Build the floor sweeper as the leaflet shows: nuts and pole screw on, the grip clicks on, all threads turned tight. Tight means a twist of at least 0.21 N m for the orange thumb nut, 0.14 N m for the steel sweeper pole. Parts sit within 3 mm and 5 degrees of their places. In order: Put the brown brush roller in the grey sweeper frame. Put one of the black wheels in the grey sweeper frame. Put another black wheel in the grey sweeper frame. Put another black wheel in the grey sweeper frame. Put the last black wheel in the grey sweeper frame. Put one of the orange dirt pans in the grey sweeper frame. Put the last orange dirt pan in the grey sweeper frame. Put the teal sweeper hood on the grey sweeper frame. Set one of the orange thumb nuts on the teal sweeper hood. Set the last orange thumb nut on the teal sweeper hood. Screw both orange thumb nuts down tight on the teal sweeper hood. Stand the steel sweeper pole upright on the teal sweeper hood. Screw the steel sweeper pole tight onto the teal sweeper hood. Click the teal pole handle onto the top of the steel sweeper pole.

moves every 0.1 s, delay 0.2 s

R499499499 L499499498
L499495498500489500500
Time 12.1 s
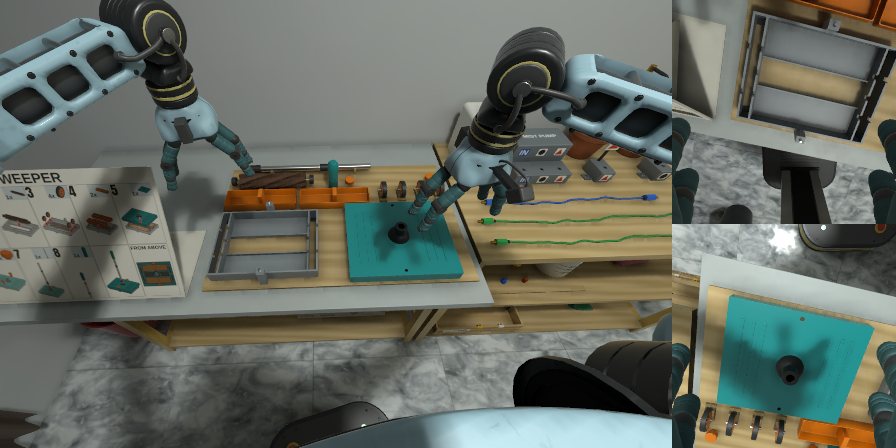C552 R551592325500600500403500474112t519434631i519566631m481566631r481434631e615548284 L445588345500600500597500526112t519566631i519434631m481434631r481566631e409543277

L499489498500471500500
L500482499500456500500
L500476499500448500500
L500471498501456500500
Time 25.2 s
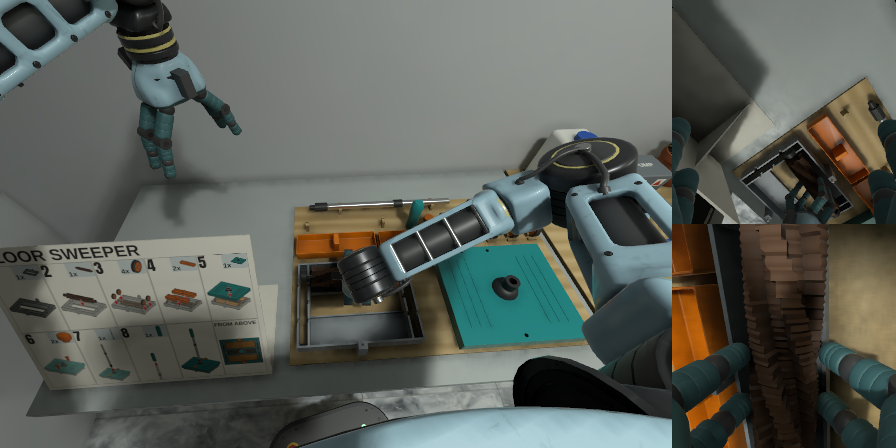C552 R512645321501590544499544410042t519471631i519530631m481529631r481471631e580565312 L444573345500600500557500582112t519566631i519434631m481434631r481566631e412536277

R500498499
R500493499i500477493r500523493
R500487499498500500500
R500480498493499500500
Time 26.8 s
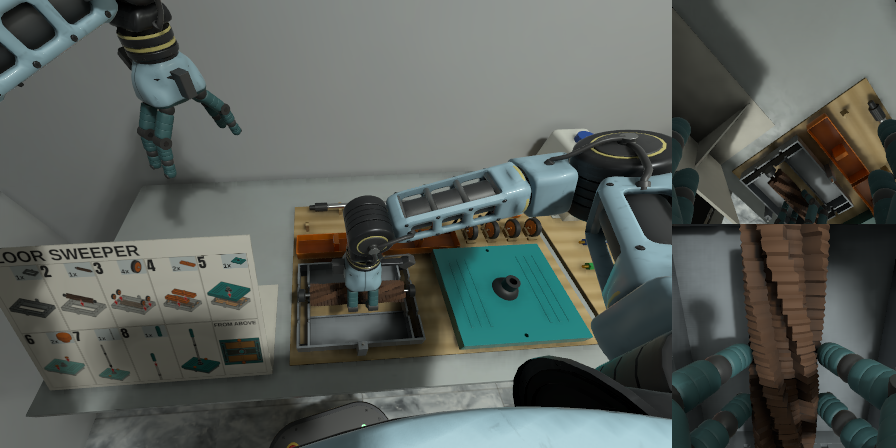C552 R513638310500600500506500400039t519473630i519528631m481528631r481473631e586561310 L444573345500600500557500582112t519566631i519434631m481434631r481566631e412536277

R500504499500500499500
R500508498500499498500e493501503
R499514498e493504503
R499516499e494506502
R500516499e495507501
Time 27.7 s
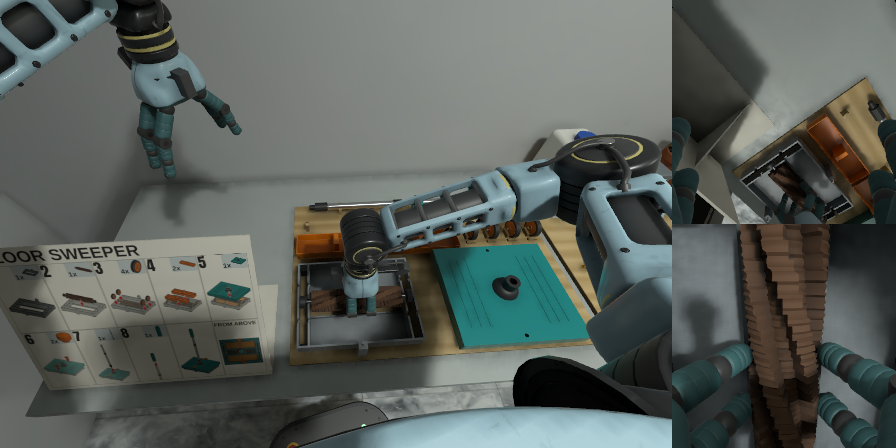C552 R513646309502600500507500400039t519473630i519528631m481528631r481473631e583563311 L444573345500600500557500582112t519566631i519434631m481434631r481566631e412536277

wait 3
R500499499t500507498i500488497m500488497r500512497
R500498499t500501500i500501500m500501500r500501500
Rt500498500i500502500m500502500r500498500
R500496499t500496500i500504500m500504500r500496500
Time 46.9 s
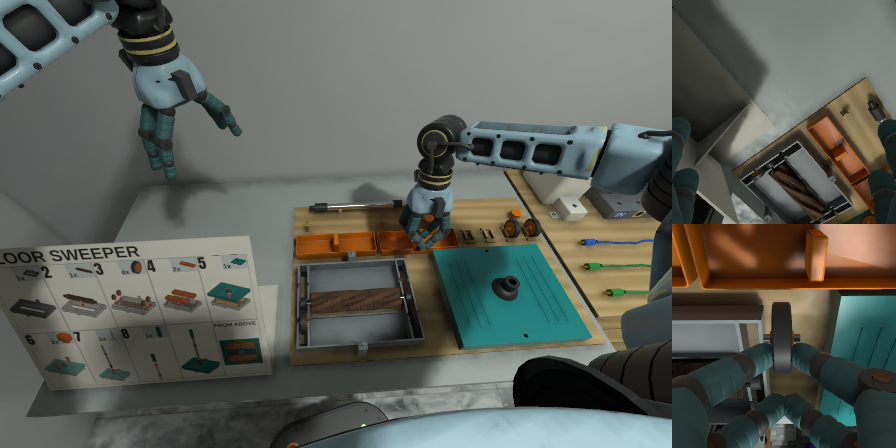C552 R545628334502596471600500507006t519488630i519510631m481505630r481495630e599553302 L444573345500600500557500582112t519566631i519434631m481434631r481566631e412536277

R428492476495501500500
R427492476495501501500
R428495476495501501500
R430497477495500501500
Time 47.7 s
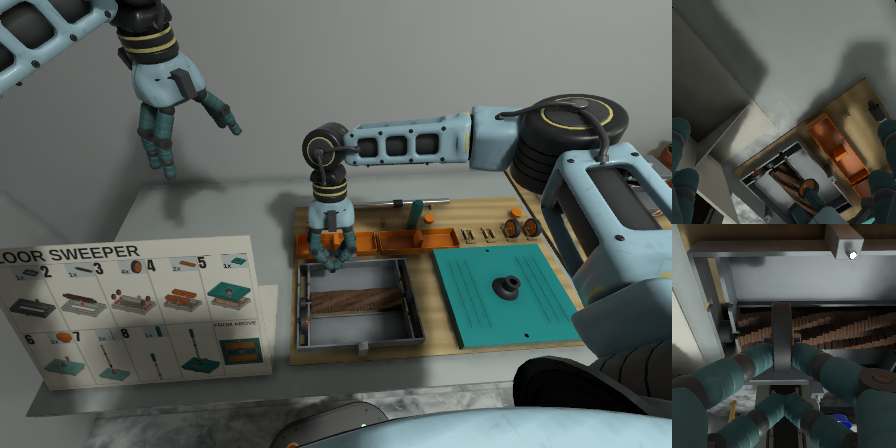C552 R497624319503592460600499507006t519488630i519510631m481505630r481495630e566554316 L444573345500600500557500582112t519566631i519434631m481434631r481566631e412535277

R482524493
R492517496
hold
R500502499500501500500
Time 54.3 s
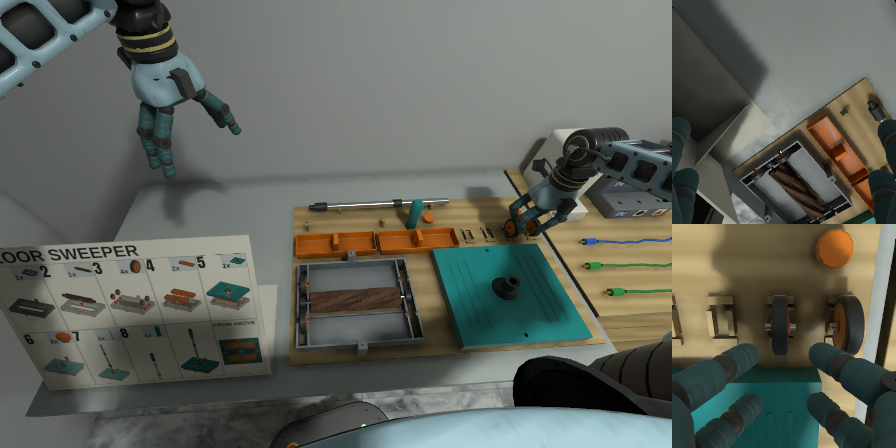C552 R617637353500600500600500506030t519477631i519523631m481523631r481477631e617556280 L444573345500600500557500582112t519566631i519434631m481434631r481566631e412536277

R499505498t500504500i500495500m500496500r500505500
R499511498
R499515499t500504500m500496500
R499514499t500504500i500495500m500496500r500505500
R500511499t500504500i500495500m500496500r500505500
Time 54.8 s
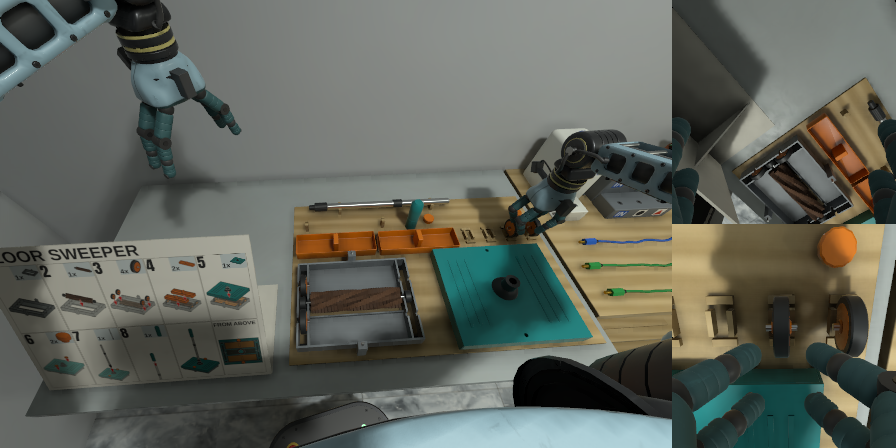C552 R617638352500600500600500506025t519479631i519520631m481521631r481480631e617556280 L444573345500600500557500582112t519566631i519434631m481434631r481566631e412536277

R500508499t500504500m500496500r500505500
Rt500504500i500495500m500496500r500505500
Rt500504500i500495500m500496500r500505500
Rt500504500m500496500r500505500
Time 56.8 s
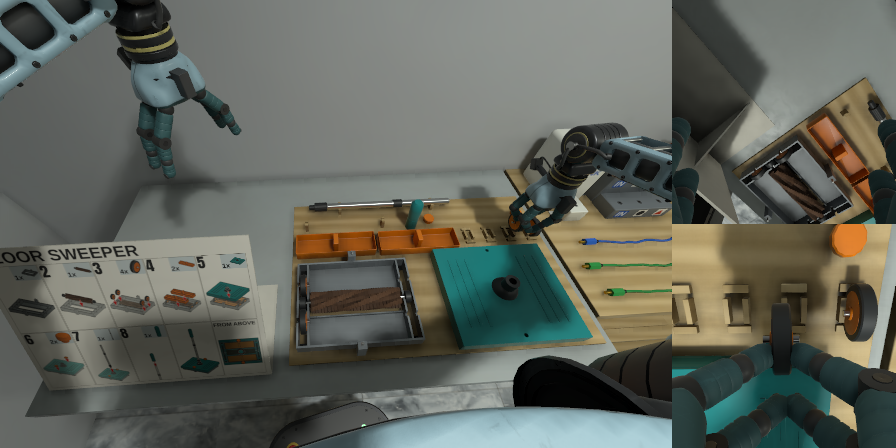C552 R612633349500600497600500506006t519488630i519510630m481507629r481497629e619556277 L444573345500600500557500582112t519566631i519434631m481434631r481566631e412536277

R438495453493500500500
R437498453493500500500
R436499453492500500500
R436499453492500500500
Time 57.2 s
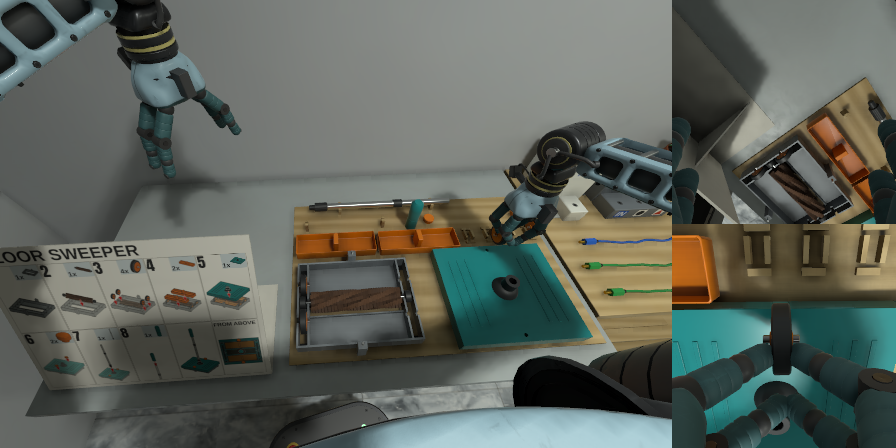C552 R593628336501600490600500506006t519488630i519510630m481507629r481497629e621555271 L444573345500600500557500582112t519566631i519434631m481434631r481566631e412536277

R436499452492500501500
R437499452492500501500e491498522
R437500453493500501500e487496528 Le501498501
R441501456493500500500e484496534
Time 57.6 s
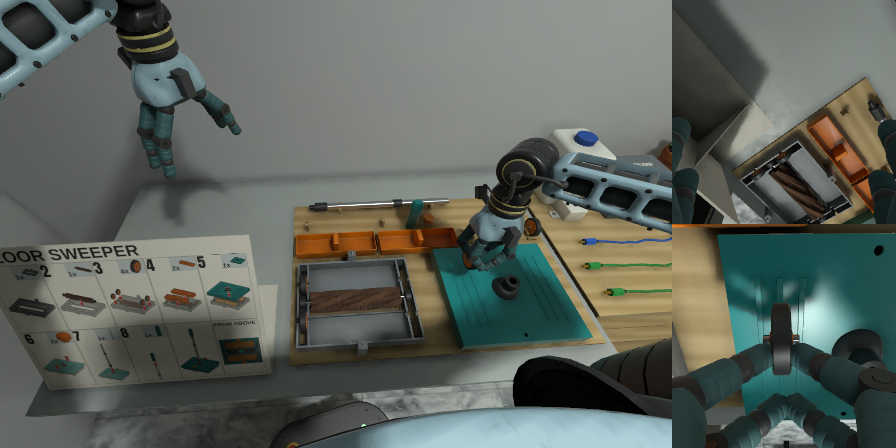C552 R575628322502599484600499506006t519488630i519510630m481507629r481497629e620556274 L444573345500600500557500582112t519566631i519434631m481434631r481566631e412536277

R446503460493500500500e480497536
R455507465493500500500e480498534
R464513472
R475513480497500501500
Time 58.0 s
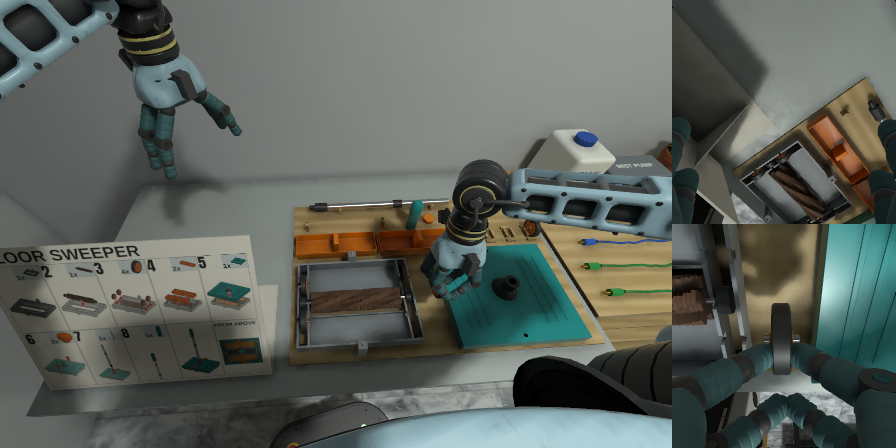C552 R552628306502597475600499507006t519488630i519510630m481507629r481497629e615555284 L444573345500600500557500582112t519566631i519434631m481434631r481566631e412536277

R486509488
hold
hold
hold
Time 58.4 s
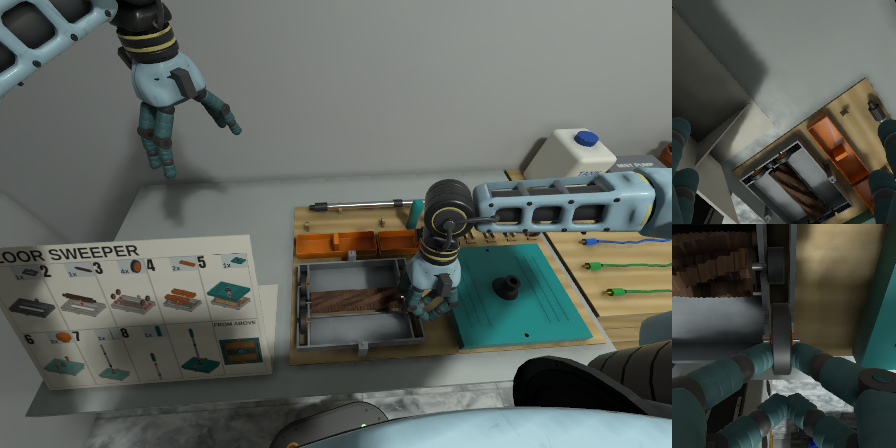C552 R542632298503596471600499507006t519488630i519510630m481507629r481497629e610555292 L444573345500600500557500582112t519566631i519434631m481434631r481566631e412536277

hold
R500507499
R500514500500500499500
R500519500
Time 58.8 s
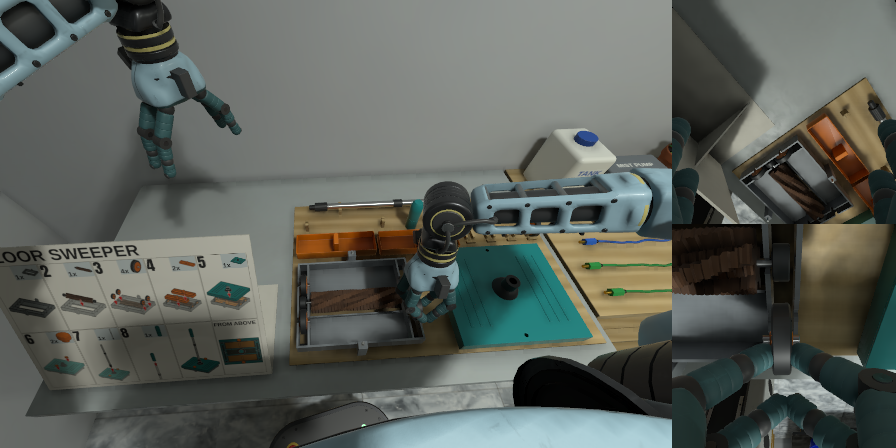C552 R542632298502596471600500507006t519488630i519510630m481507629r481497629e610555292 L444573345500600500557500582112t519566631i519434631m481434631r481566631e412536277

R500519500
R500516499
R500513499
R500509498
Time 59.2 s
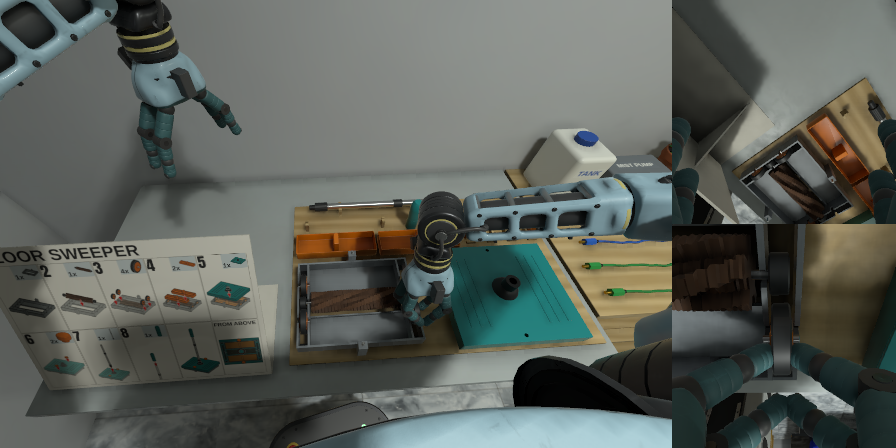C552 R542639298503595470600499507006t519488630i519510630m481507629r481497629e608556294 L444573345500600500557500582112t519566631i519434631m481434631r481566631e412536277

R500506498
hold
R499501499
hold
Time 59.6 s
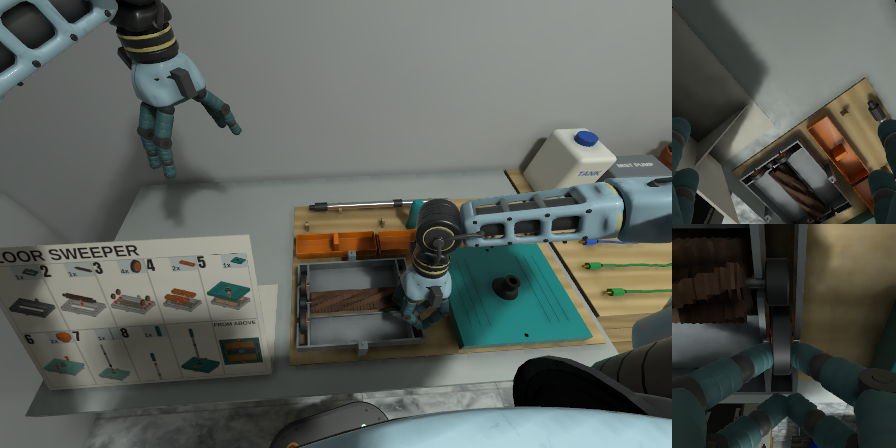C552 R542642298503596470600499507006t519488630i519510630m481507629r481497629e608558294 L444573345500600500557500582112t519566631i519434631m481434631r481566631e412536277

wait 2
R500499499t500507498i500489496m500491496r500509496
Rt500501500i500501500m500499500r500499500
R500498499t500498500i500502500m500502500r500498500
R500497499t500496500i500504500m500504500r500496500
R500493499t500489500i500511500m500512500r500486500
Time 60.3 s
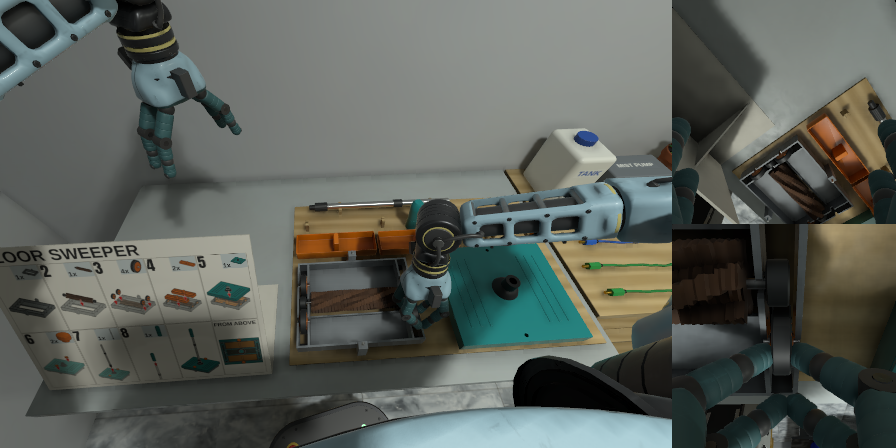C552 R542642298503596471600499507007t519487630i519510631m481507630r481496629e608558294 L444573345500600500557500582112t519566631i519434631m481434631r481566631e412536277

R500487499t500489500i500511500m500512501r500485501
R504478502501500500500t500494500i500508500m500511501r500486501
R511472506502500500500
R525472514504500500500
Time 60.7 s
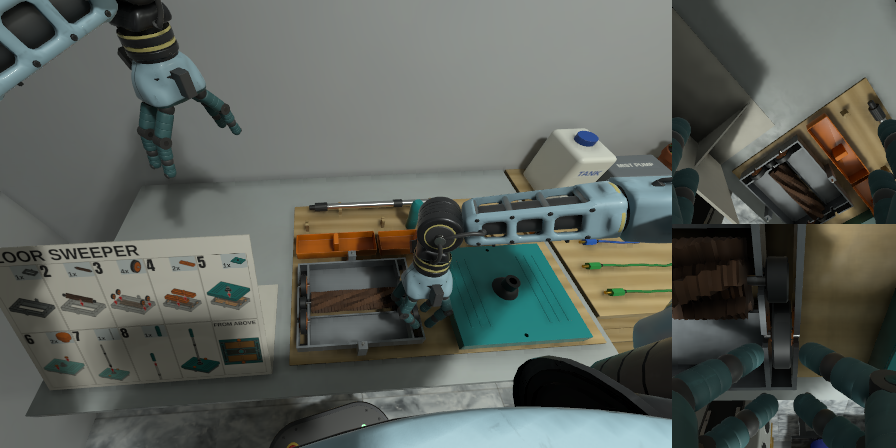C552 R542640298503596471600499507025t519478631i519519631m481516630r481485630e608557294 L444573345500600500557500582112t519566631i519434631m481434631r481566631e412536277

R539478523505500500500
R552485531505500500500m500501500
R559492535505500500500
R563497537505500500500
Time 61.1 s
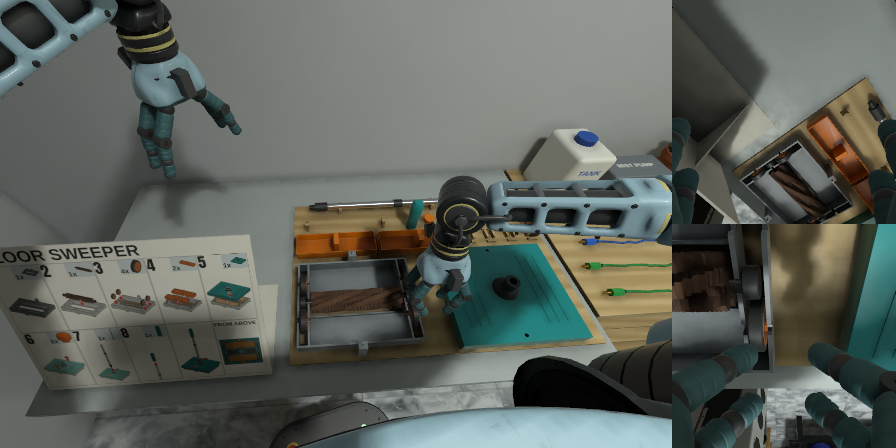C552 R548632301502597474600500507030t519476630i519523631m481522631r481478631e615555285 L444573345500600500557500582112t519566631i519434631m481434631r481566631e412536277

R564500538506500500500
R565501539506500499500
R565501539506500499500
R565502539506500499500
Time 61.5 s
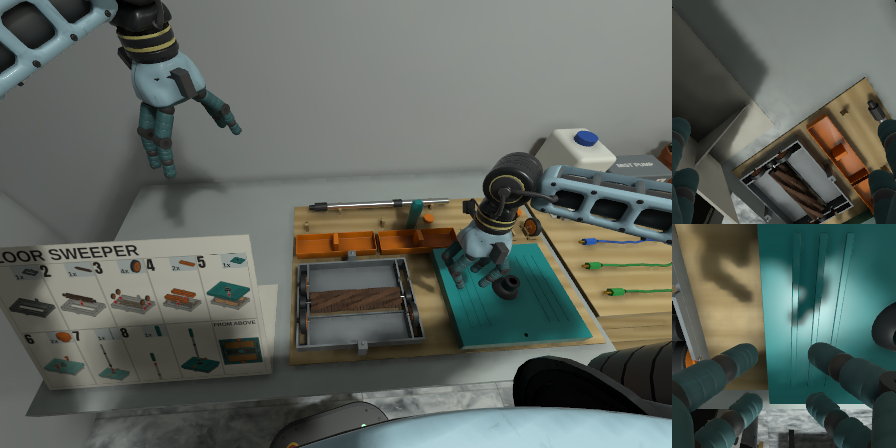C552 R567629314501598479600501506030t519477630i519523631m481523631r481477631e621556273 L444573345500600500557500582112t519566631i519434631m481434631r481566631e412536277

R565502538506500499500
R564502538507500499500
R564502538507500499500
R563502538507500499500
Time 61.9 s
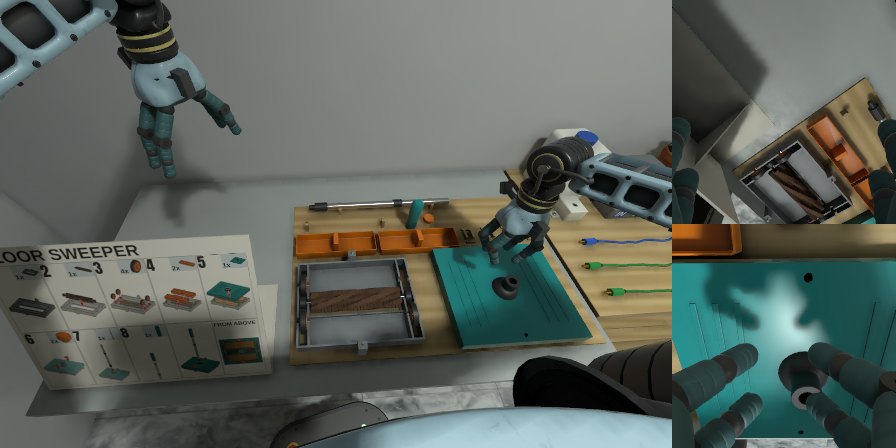C552 R592630329500599486600501506030t519477630i519523631m481523631r481477631e622556269 L444573345500600500557500582112t519566631i519434631m481434631r481566631e412536277

R561503537507500499500
R556505533507500499500
R550507529506500499500
R540511523505500499500e488499525 Le502501501
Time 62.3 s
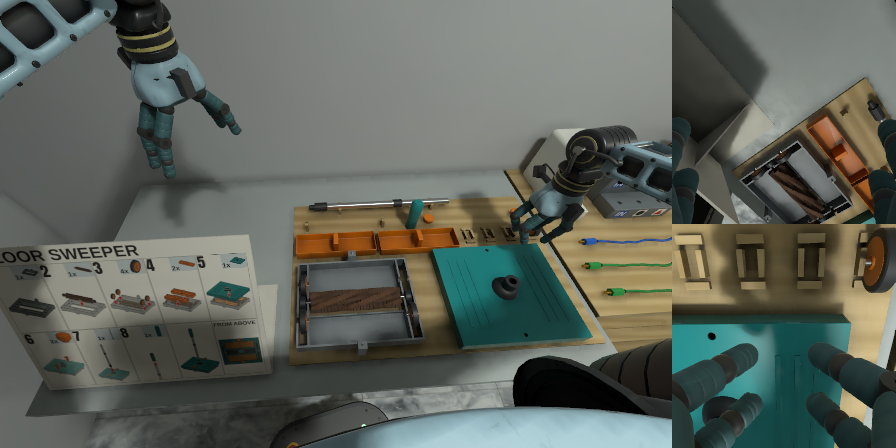C552 R614631343499600493600501506030t519477630i519523631m481523631r481477631e621556273 L444573345500600500557500582112t519566631i519434631m481434631r481566631e412536277

R531514518504500499500
R519510512
hold
hold
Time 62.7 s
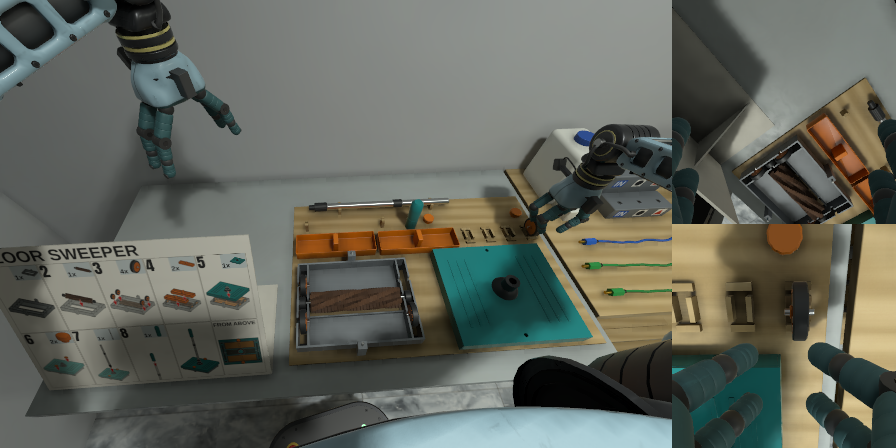C552 R627635351499600498600501506030t519477630i519523631m481523631r481477631e617556280 L444573345500600500557500582112t519566631i519434631m481434631r481566631e412536277

hold
hold
hold
hold
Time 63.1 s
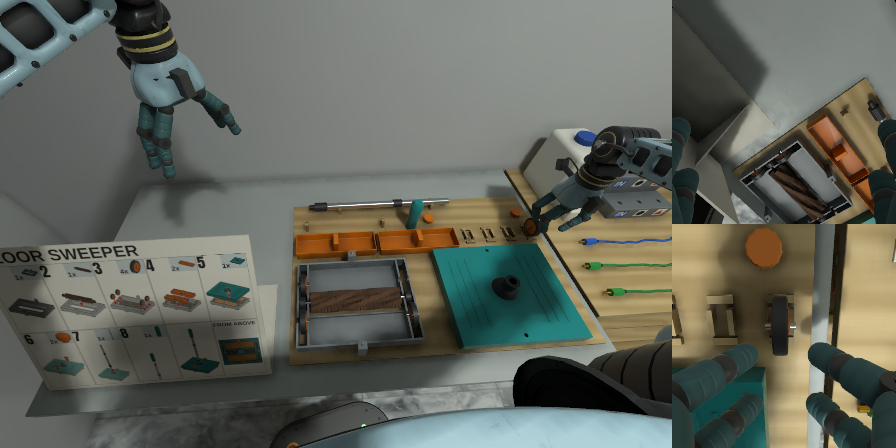C552 R631637353500600499600500506030t519477630i519523631m481523631r481477631e616556282 L444573345500600500557500582112t519566631i519434631m481434631r481566631e412536277

R499505499t500504500i500495500m500496500r500504500
R498511499
R498515498m500496500r500504500
R499514498t500504500i500495500m500496500r500504500
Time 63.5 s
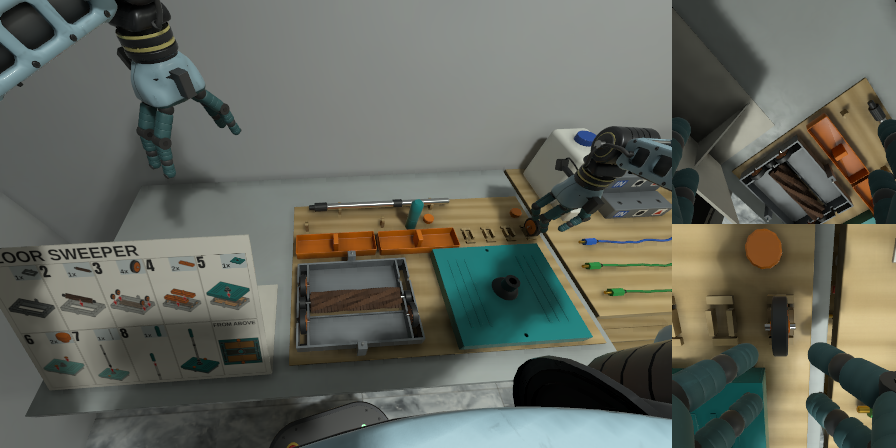C552 R631637353500600500600500506029t519477630i519522631m481522631r481478631e616556282 L444573345500600500557500582112t519566631i519434631m481434631r481566631e412536277

R500511498i500495500m500496500r500504500
R499508499t500503500i500495500m500496500r500504500
Rt500503500i500495500m500496500r500504500
R499501499t500503500i500495500m500496500r500504500
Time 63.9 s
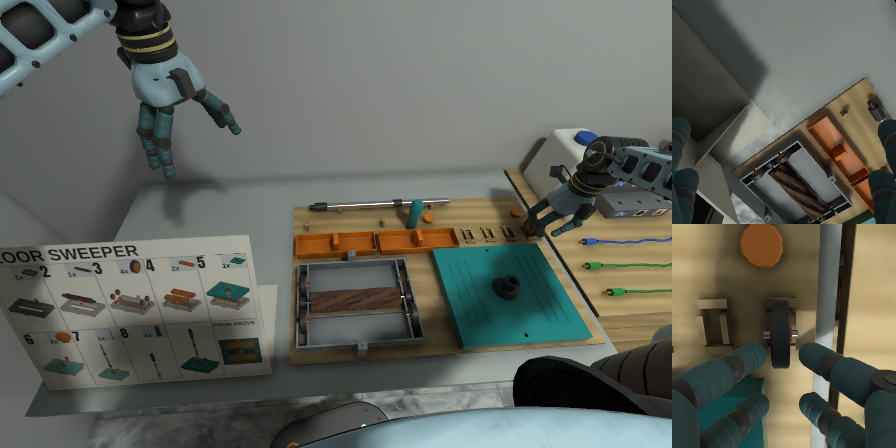C552 R631642353500600500600500506019t519482630i519517631m481518631r481482631e615557284 L444573345500600500557500582112t519566631i519434631m481434631r481566631e412536277

Rt500503500i500495500m500496500r500504500
Rt500503500i500495500m500496500r500504500
Rt500499500i500501500m500496500r500504500
Ri500501499m500496500r500504500
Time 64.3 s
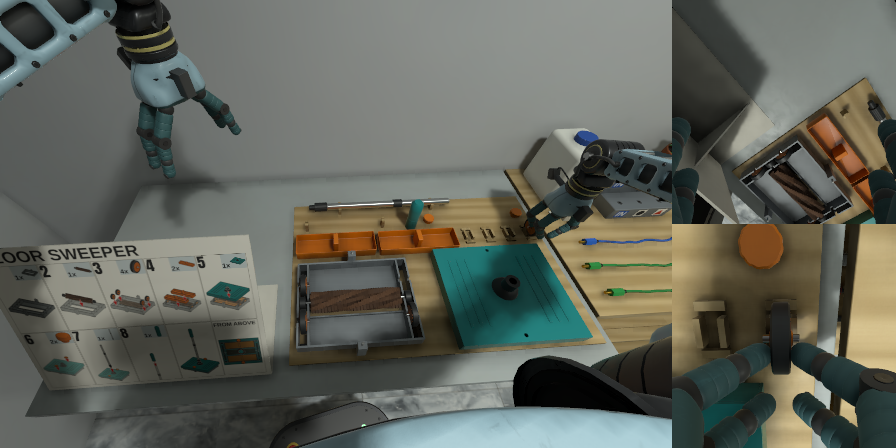C552 R631644353500600500600500506010t519485631i519511631m481513631r481487631e614557285 L444573345500600500557500582112t519566631i519434631m481434631r481566631e412536277

Rt500499500i500498499m500501500r500499500
Rt500506498i500489496m500493497r500507497
Rt500512496i500481492m500486493r500514493
Rt500516494i500477488m500480489r500520489
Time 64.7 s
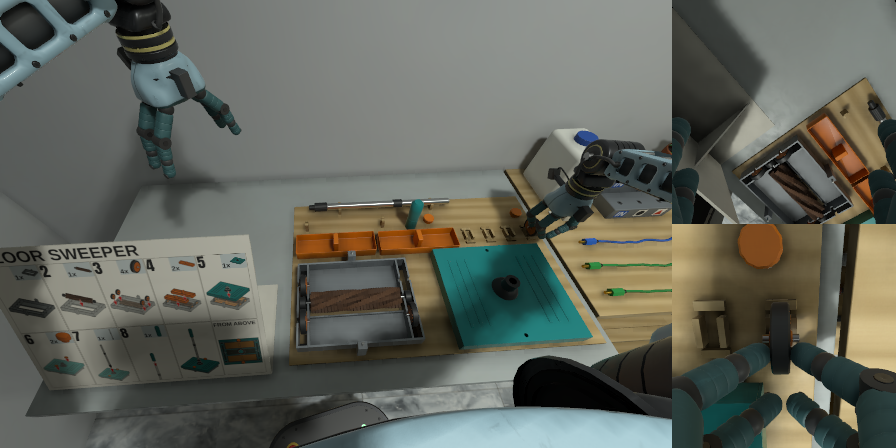C552 R631644353500600500600500506011t519484631i519512631m481509631r481491631e614558285 L444573345500600500557500582112t519566631i519434631m481434631r481566631e412536277

hold
hold
Rm500484491r500516491
hold
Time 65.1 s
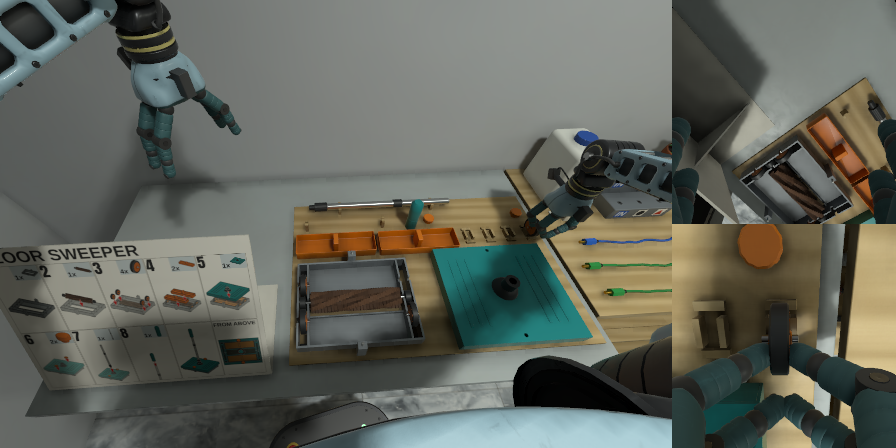C552 R631644353500600500600500506006t519486630i519509631m481505629r481495629e614558285 L444573345500600500557500582112t519566631i519434631m481434631r481566631e412536277

hold
hold
hold
R499492498501499500500
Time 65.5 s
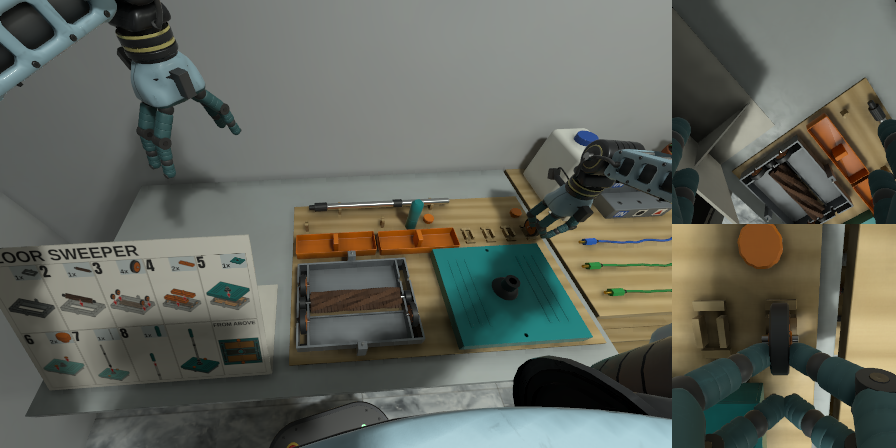C552 R631644353500600500600500506006t519486630i519509631m481505629r481495629e614558285 L444573345500600500557500582112t519566631i519434631m481434631r481566631e412536277

R499485498
R495473497499499500500
R489466495497500499500
R472465489494500499500
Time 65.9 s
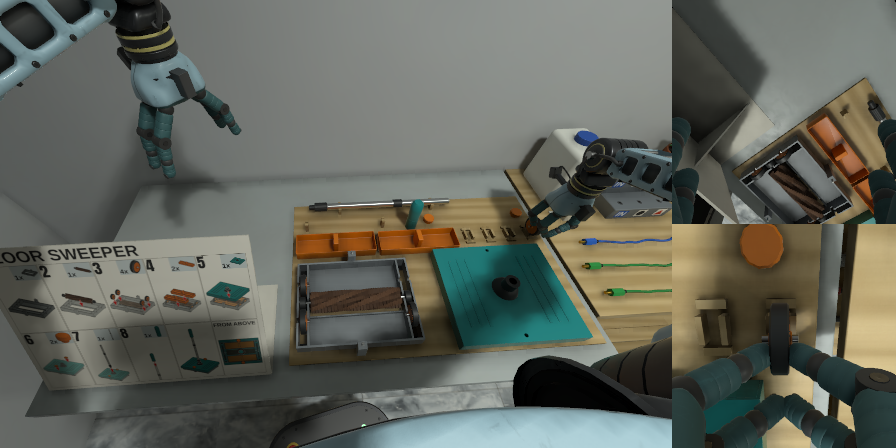C552 R631642353500600500600500506006t519486630i519509631m481505629r481495629e615557283 L444573345500600500557500582112t519566631i519434631m481434631r481566631e412536277

R454471482492500499500
R439479476490500500500
R431487473490500500500
R427493471489500500500
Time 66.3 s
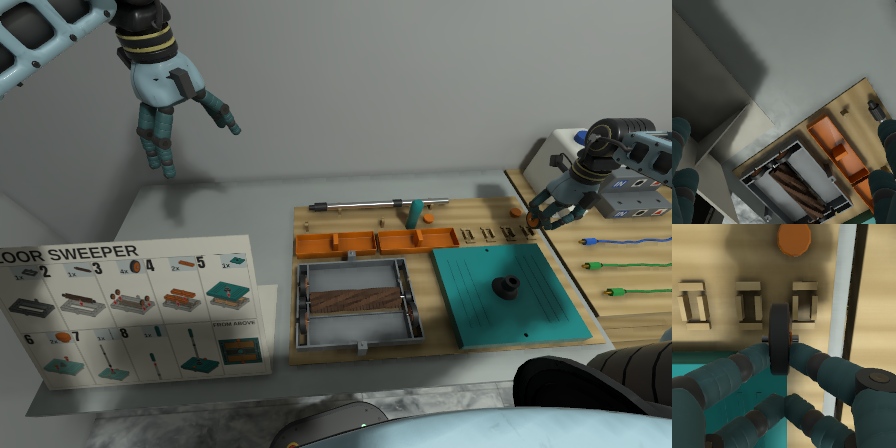C552 R623631350501600495600500507006t519486630i519509631m481505629r481495629e618555279 L444573345500600500557500582112t519566631i519434631m481434631r481566631e412536277

R425496471490500500500
R424498470489500500500e493496516
R424499470489500500500e489495522
R424499469489500500500e485494527
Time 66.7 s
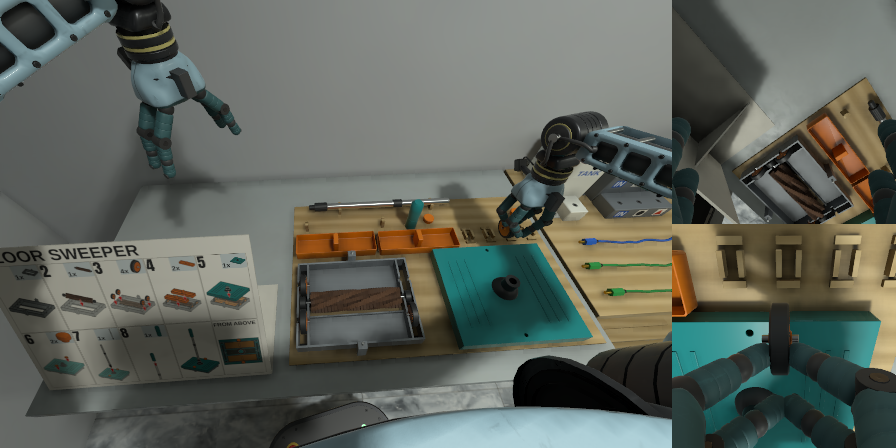C552 R599628342502599484600499507006t519486630i519509631m481505629r481495629e618555278 L444573345500600500557500582112t519566631i519434631m481434631r481566631e412536277

R424499469490500500500e481495530 Le502500501
R425500470490500500500e477494532
R428501471490500500500
R433502473489501500500
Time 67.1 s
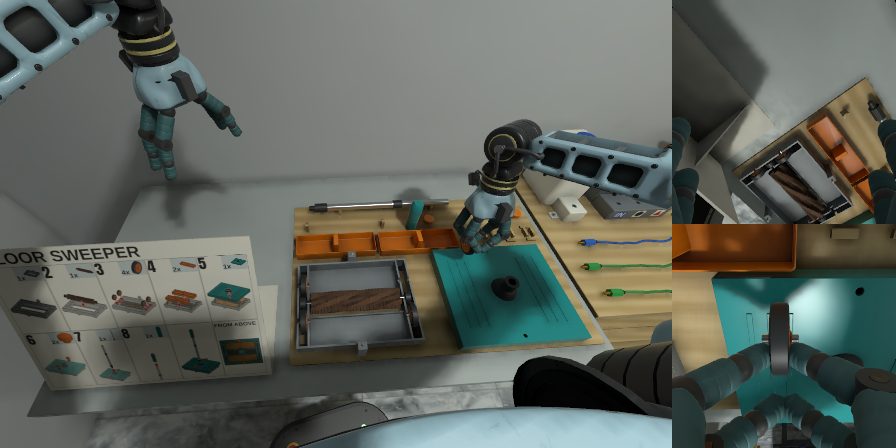C552 R573628332503596472600499507006t519486630i519509631m481505629r481495629e614554286 L444574345500600500557500582112t519566631i519434631m481434631r481566631e412536277

R439505475490501500500
R450510479492501501500
R462514483494500501500
R476512489
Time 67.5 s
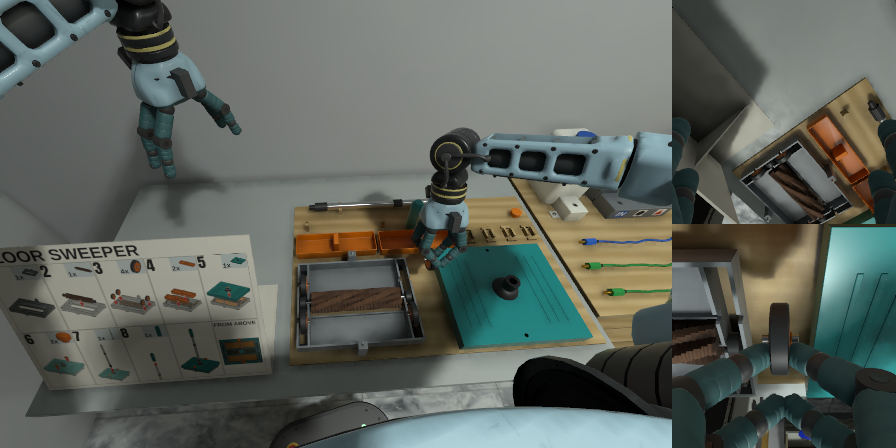C552 R551628323504592461600499507006t519486630i519509631m481505629r481495629e605552298 L444573345500600500557500582112t519566631i519434631m481434631r481566631e412536277

hold
hold
R499500498
hold
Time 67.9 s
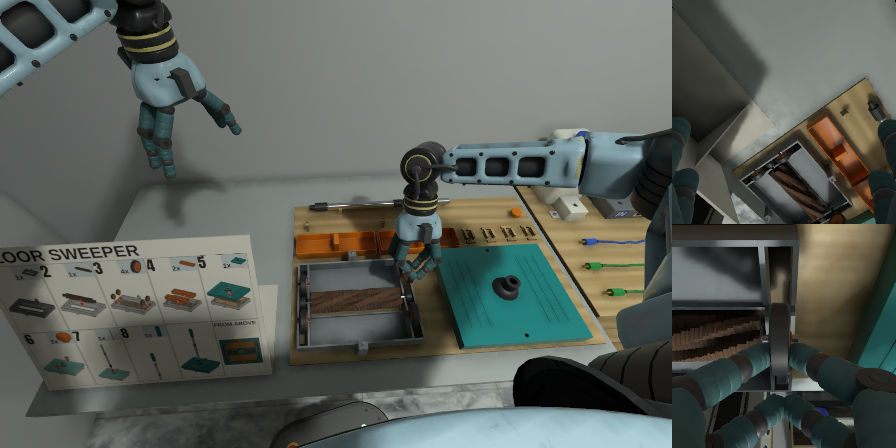C552 R541632319504590457600499507006t519486630i519509631m481505629r481495629e598554303 L444573345500600500557500582112t519566631i519434631m481434631r481566631e412536277

hold
hold
hold
R501506499
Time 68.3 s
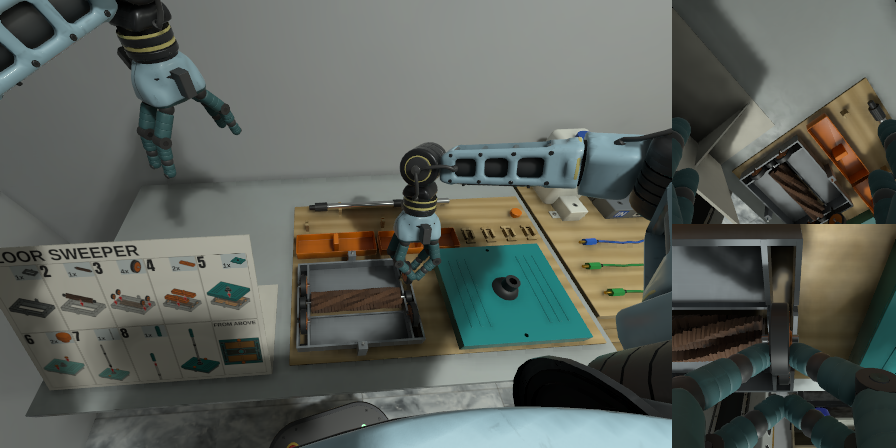C552 R541632318503590457600500507006t519486630i519509631m481505629r481495629e598554303 L444573345500600500557500582112t519566631i519434631m481434631r481566631e412536277

R501513500
R501518500
R500519500
R500516499
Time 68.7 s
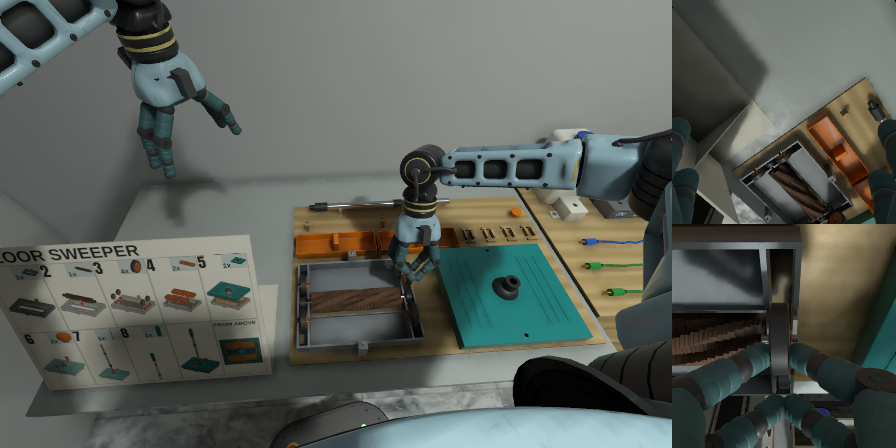C552 R541633319503590457600500507006t519486630i519509631m481505629r481495629e598555303 L444573345500600500557500582112t519566631i519434631m481434631r481566631e412536277

R500513499
R500509499
R500506499
R499503499
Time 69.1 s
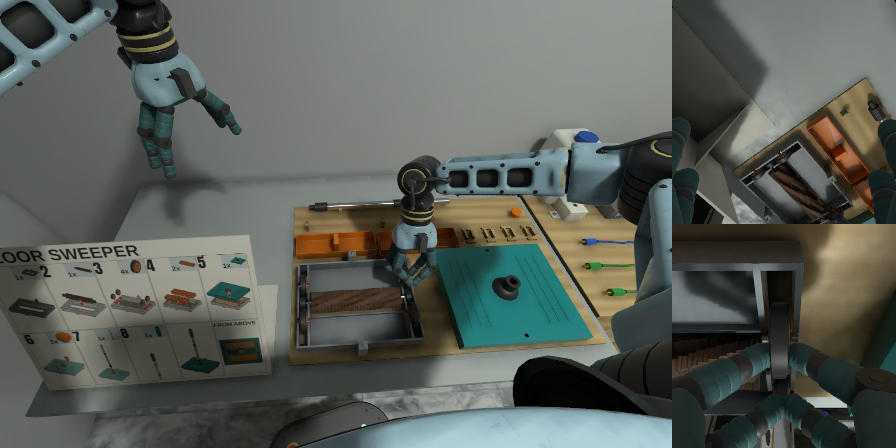C552 R541640319503590456600500507006t519486630i519509631m481505629r481495629e597557304 L444573345500600500557500582112t519566631i519434631m481434631r481566631e412536277

hold
hold
hold
hold
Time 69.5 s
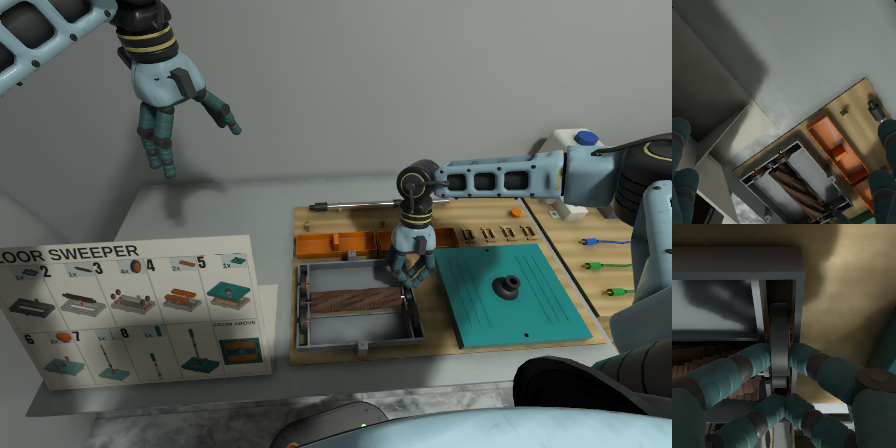C552 R541642319503590457600500507006t519487630i519509631m481505629r481495629e596558304 L444573345500600500557500582112t519566631i519434631m481434631r481566631e412536277

hold
hold
hold
hold
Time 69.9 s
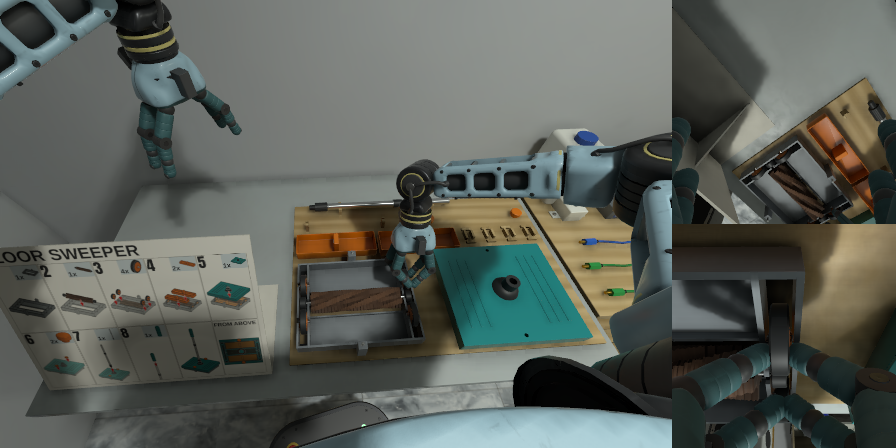C552 R541642319503590457600500507006t519486630i519509631m481505629r481495629e596558304 L444573345500600500557500582112t519566631i519434631m481434631r481566631e412536277

hold
hold
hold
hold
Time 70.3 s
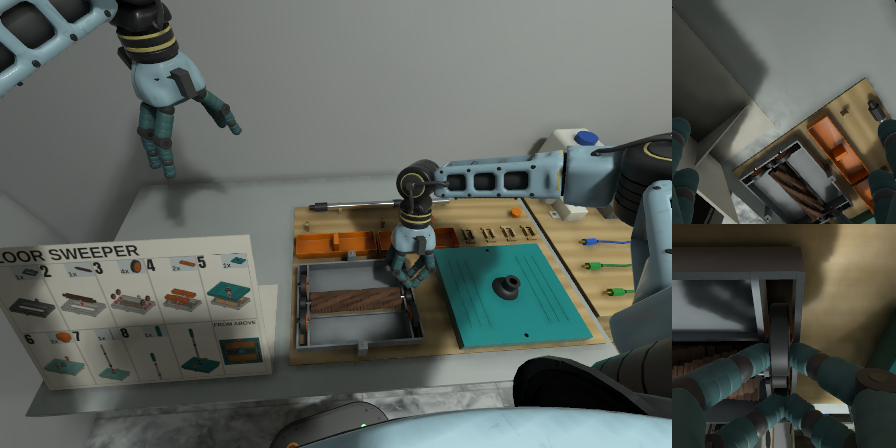C552 R541642319503590457600500507006t519486630i519509631m481505629r481495629e596558304 L444573345500600500557500582112t519566631i519434631m481434631r481566631e412536277

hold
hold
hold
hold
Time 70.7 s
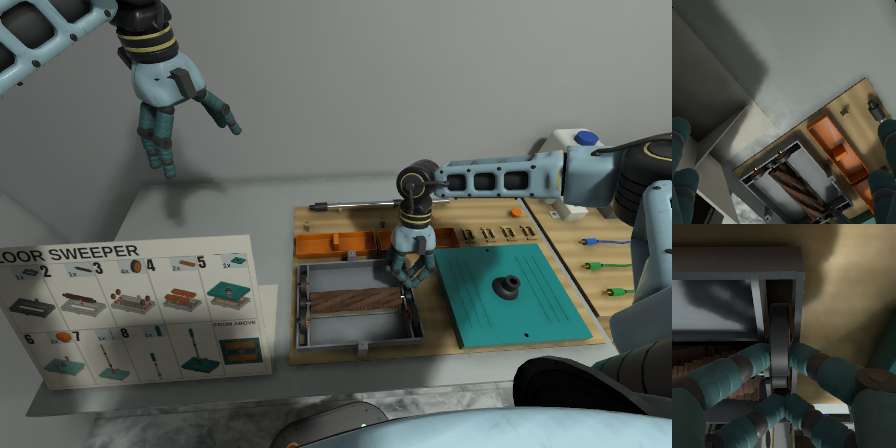C552 R541642319503590457600500507006t519486630i519509631m481505629r481495629e596558304 L444573345500600500557500582112t519566631i519434631m481434631r481566631e412536277

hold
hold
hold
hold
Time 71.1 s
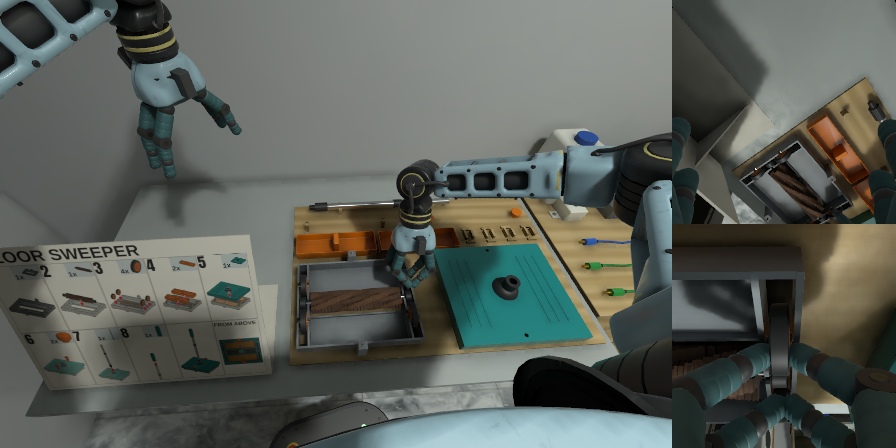C552 R541642319503590457600500507006t519486630i519509631m481505629r481495629e596558304 L444573345500600500557500582112t519566631i519434631m481434631r481566631e412536277

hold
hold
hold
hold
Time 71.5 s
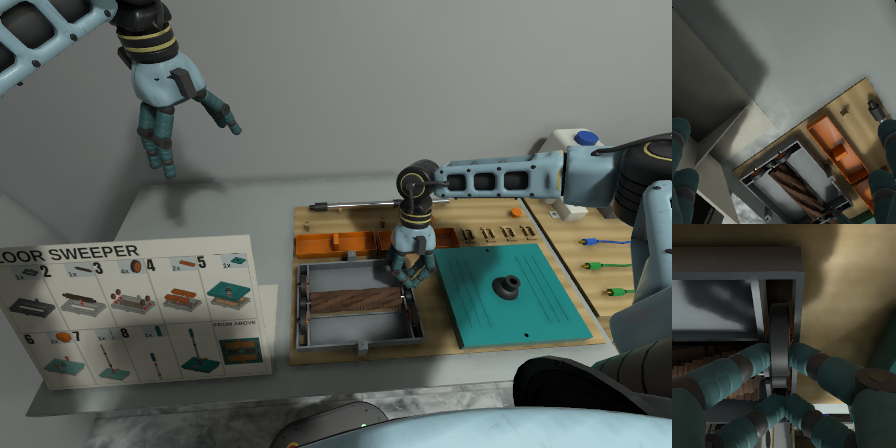C552 R541642319503590457600500507006t519486630i519509631m481505629r481495629e596558304 L444573345500600500557500582112t519566631i519434631m481434631r481566631e412536277

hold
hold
R500499499t500508497i500486494m500490495r500510495
R500498499t500501499i500498499m500498499r500502499
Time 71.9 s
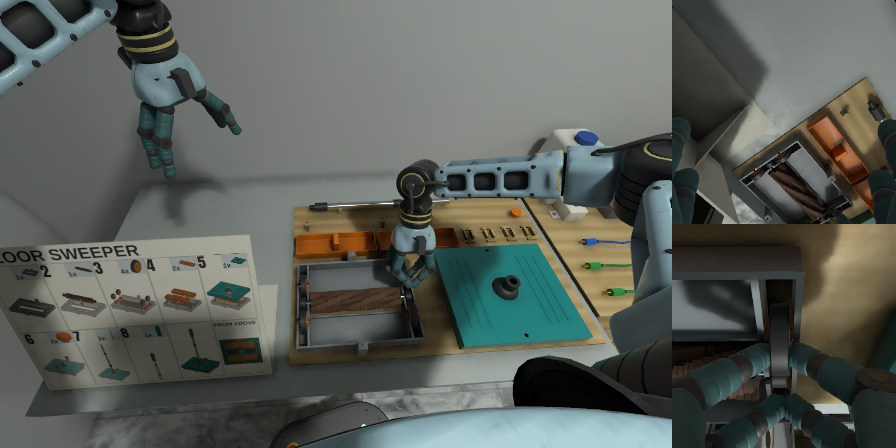C552 R541642319503590457600500507006t519486630i519509631m481505629r481495629e596558304 L444573345500600500557500582112t519566631i519434631m481434631r481566631e412536277

Rt500498500i500502500m500502500r500498500
R500497499t500496500i500504500m500504500r500496500
R500493498t500492500i500510499m500510500r500490500
R499487499t500489500i500514499m500514501r500486501
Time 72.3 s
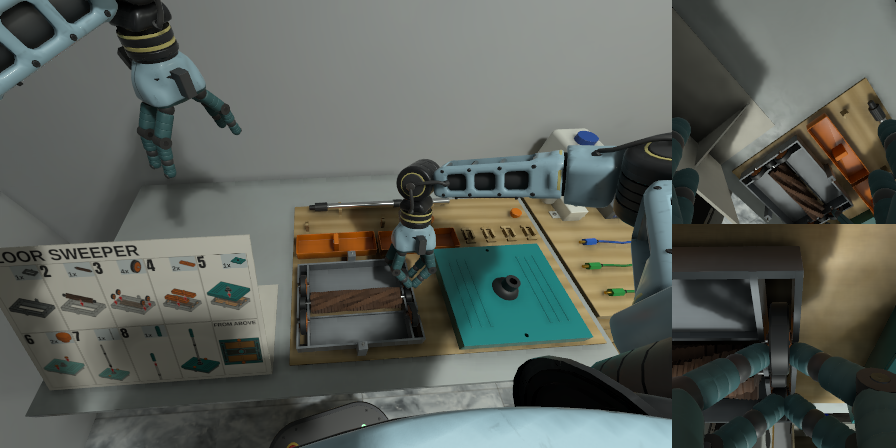C552 R541642319503590457600500507009t519485630i519510631m481507629r481493629e596557304 L444573345500600500557500582112t519566631i519434631m481434631r481566631e412536277

R497479500501500500500t500494500i500511500r500487501e501490500
R492473503m500509502r500491502e497488503
R480473511502500500500i500502501m500505501r500495501
R466478520503500500500
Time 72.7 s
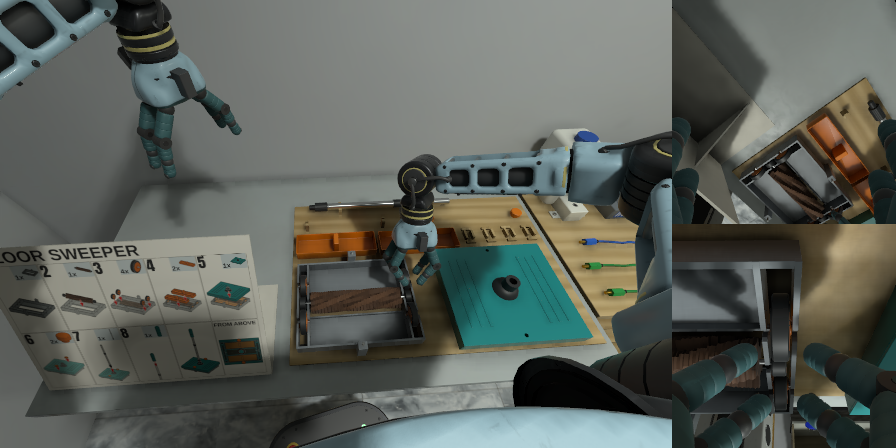C552 R541638319503590457600500507030t519475631i519522630m481518630r481482630e597556304 L444573345500600500557500582112t519566631i519434631m481434631r481566631e412536277

R453486528
R446493533503500500500
R443500534503501500500
R444504533504501501500
